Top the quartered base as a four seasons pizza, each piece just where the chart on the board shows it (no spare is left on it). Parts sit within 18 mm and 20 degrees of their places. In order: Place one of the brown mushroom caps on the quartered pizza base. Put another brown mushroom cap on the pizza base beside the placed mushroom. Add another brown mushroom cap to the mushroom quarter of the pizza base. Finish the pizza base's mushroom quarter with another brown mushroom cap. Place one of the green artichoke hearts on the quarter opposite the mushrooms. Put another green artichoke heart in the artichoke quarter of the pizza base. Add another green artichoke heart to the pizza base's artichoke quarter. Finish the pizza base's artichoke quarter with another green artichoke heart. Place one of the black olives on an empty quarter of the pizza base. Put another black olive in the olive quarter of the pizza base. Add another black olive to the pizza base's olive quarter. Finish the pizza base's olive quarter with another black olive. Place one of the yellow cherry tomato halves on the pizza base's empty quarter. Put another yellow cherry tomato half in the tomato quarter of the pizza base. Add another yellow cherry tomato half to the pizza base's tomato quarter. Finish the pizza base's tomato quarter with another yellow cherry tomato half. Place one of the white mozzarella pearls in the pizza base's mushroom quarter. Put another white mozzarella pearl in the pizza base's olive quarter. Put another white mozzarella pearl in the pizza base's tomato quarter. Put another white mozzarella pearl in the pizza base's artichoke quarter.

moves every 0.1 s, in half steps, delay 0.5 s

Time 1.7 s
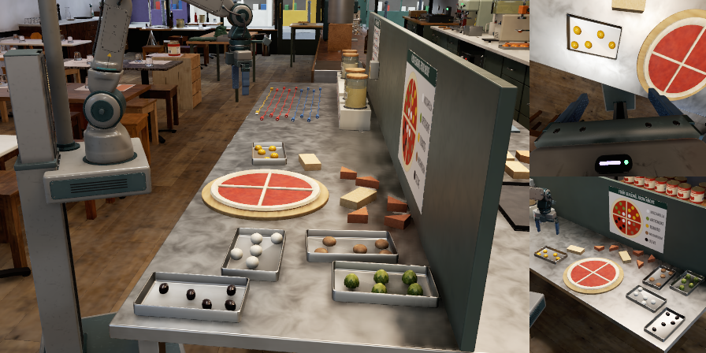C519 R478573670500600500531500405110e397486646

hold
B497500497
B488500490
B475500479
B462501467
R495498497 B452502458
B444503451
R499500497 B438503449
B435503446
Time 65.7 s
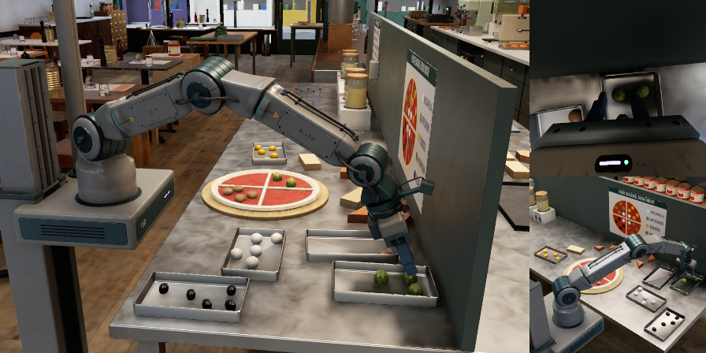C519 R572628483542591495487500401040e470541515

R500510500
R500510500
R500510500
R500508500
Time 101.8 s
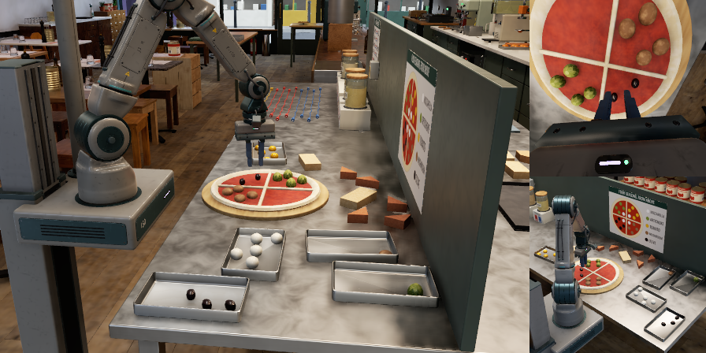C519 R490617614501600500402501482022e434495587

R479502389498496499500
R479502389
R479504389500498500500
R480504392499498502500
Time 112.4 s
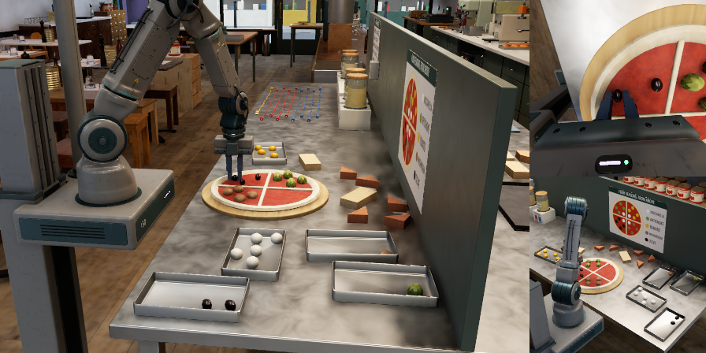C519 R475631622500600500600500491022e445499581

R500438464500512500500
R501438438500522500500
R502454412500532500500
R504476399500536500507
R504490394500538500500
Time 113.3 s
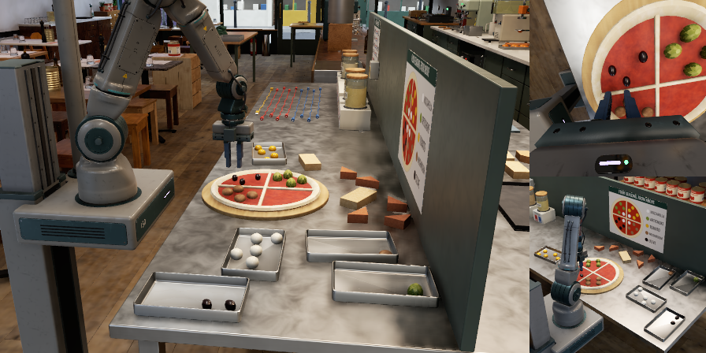C519 R475617611501600500597499476021e432491572

R504502394500538500500
R504502394500538500500
R504502394500538500500
R504504394498538499500
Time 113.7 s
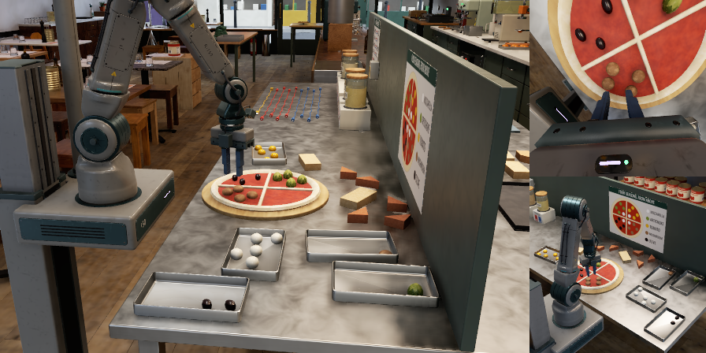C519 R476616591501600500589500453028e425488565

R504504394498538499500
R504504394500538500500
R504504394499538502500
R504504394499538502500
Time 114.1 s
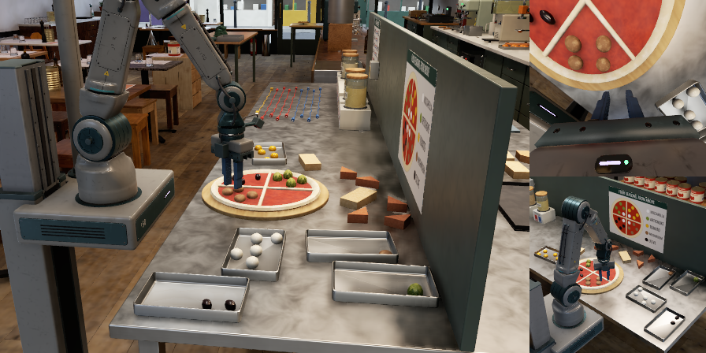C519 R477616566500600501569500428028e423487560

R504502394498538499500
R504502394498538499500
R504502394500538500500
R506504395500540500500
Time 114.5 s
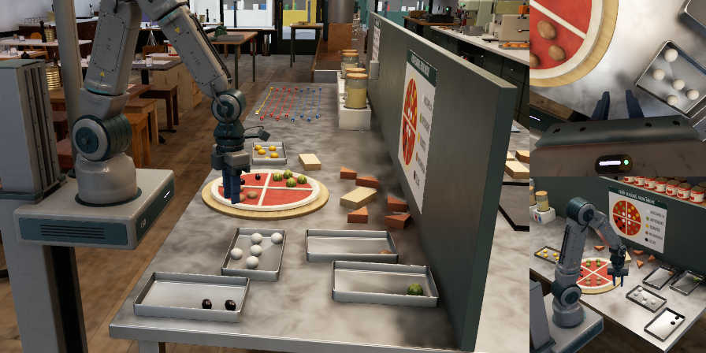C519 R478617543500600501547500412028e424488553

R504502394500540500500
R504500394498538499500
R504500394498538499500
R504502394500538500500
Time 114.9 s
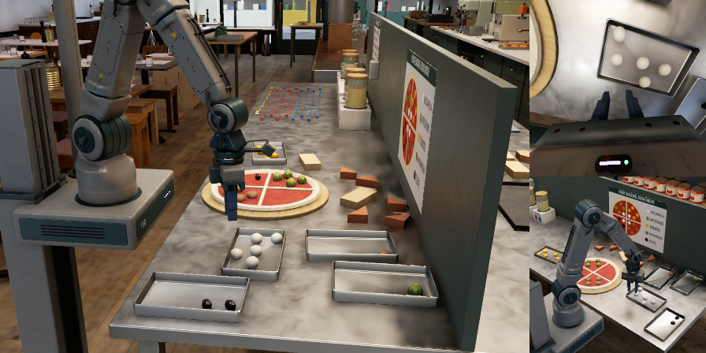C519 R479618520500600500520500402028e428491546

R504504394500538500500
R504506394500538500500
R505514397500536500500
R505530404498534499500
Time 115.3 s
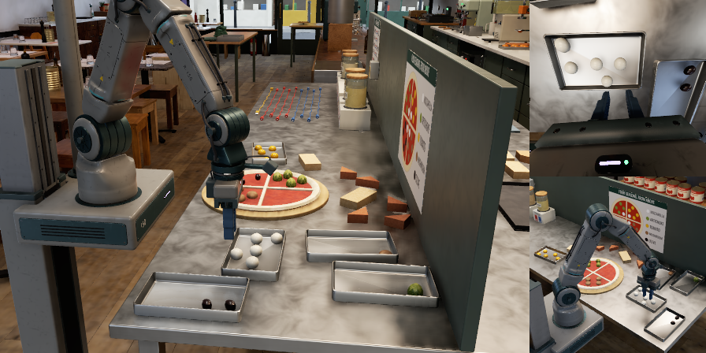C519 R480618498500600500491500400028e433495537

R504544423498528499500
R502546458
R500536486497506501500
R501518498
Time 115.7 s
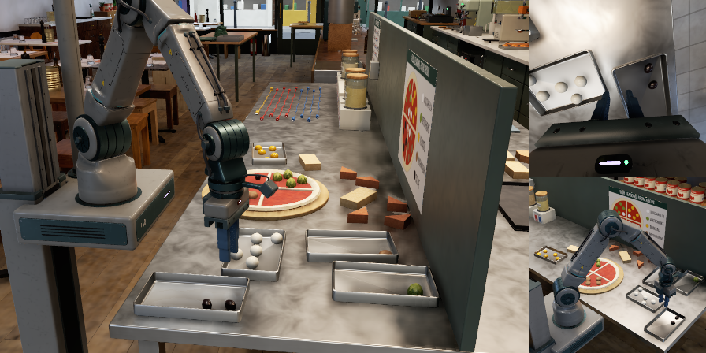C519 R480619478500600500467500405028e438501526

R502506501500500500500
R500500500
hold
hold
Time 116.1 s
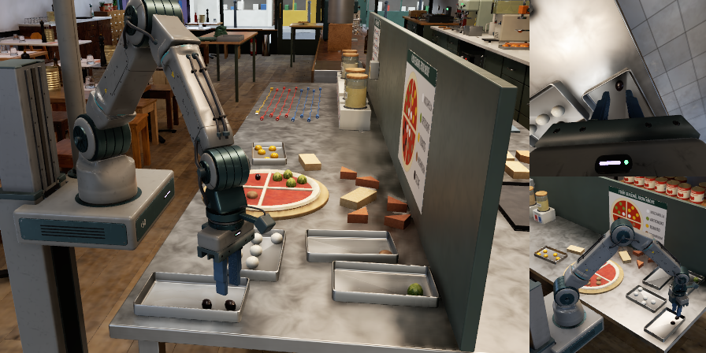C519 R481626460500600501447501415028e443511516

hold
R500502500500502500500
R500506500500504500500
R499510497500506500500
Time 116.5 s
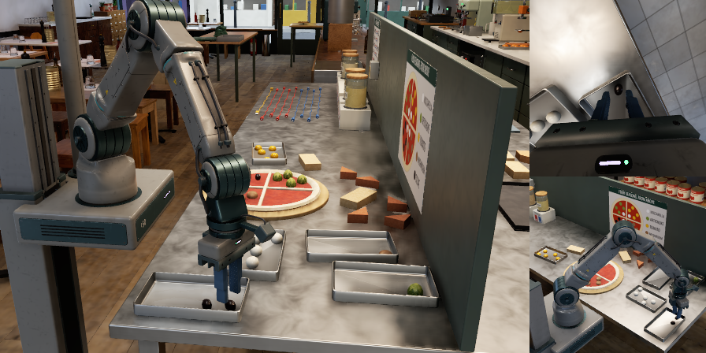C519 R481630459500600500446500416028e445512515

R499510497500506500500
R499510497
R500510500
R500510500
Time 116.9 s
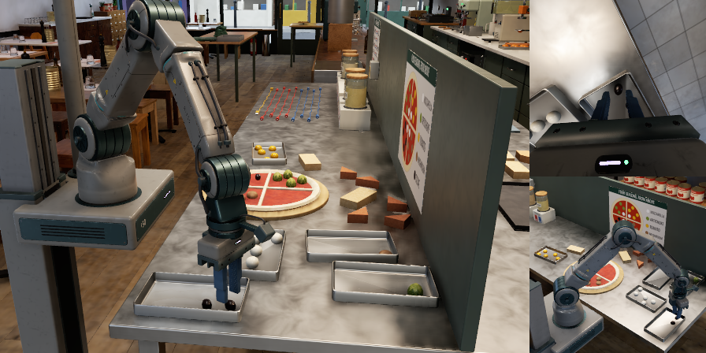C519 R481630459500600500445500416028e444512515

R500510500
R500510500
R500510500
hold
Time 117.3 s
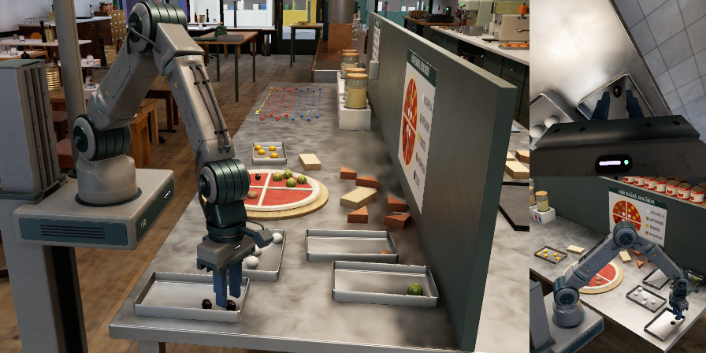C519 R481632459500600500443500418028e445513514

hold
R500500500500500500486
hold
hold
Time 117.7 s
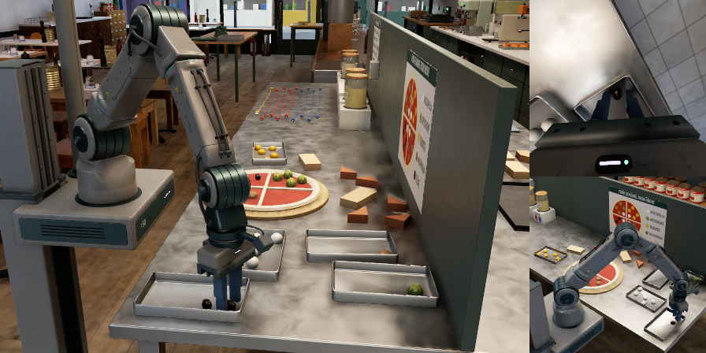C519 R481634459500600500443500418028e446514513

hold
R500500500500500500496
hold
hold
